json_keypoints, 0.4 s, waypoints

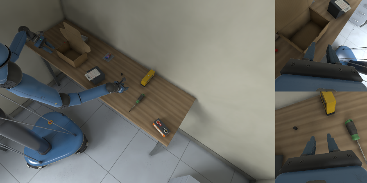R 639 -401 92, 70 -6 -71, -9 -100 0, 39. L 486 274 162, 35 -60 -72, -86 -50 0, 40. Base. Camera 50 -836 1251, 46 24 -86, 60 -79 10
{"right": {"points": [554.8, -393.6, 176.8, 641.9, -371.4, 92.0, 636.5, -430.6, 91.7]}, "left": {"points": [444.6, 346.6, 247.7, 460.6, 259.1, 161.8, 512.1, 288.9, 161.6]}, "base": [0.0, 0.0, 0.000]}

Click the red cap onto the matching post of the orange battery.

{"right": {"points": [555.1, -393.9, 176.7, 642.2, -371.7, 91.9, 636.8, -430.9, 91.6]}, "left": {"points": [444.7, 346.7, 247.7, 460.6, 259.3, 161.7, 512.2, 289.1, 161.5]}, "base": [17.3, 17.3, 0.004]}
